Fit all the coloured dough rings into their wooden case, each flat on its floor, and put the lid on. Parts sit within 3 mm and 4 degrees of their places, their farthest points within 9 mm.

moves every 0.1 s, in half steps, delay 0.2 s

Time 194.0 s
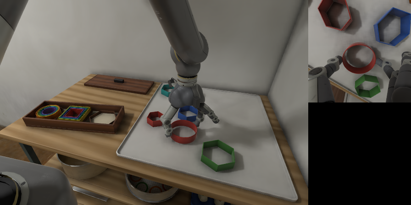C532 R525603369502600501592497540097t500438676i530618663m500558678r470618663e476462322

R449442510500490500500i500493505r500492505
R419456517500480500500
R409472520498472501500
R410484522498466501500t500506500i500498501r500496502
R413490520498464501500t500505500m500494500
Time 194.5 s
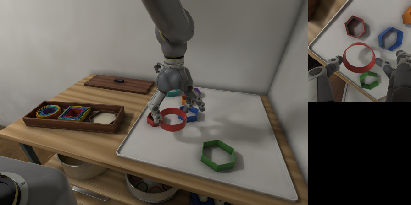C532 R512590372503600502587497550091t500440676i530608670m500554678r470606670e466454315

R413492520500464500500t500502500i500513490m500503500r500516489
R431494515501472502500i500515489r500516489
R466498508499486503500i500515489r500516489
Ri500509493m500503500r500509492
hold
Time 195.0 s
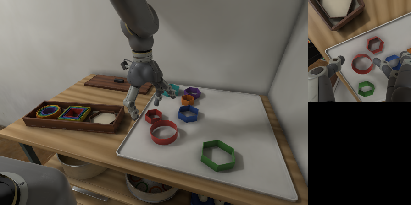C532 R491587377502600502568497573085t500444676i530618662m500552678r470618663e457450312

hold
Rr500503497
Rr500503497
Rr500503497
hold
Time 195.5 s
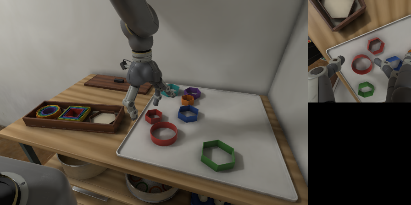C532 R491587377501600501568498573087t500444676i530624657m500554678r470620661e457450312

Rr500503497
Rr500506494
Rt500498500m500502500r500507494
R500494500t500490500m500510500
R502486499500498500500t500488500m500512500
R515486490500494500500t500490500
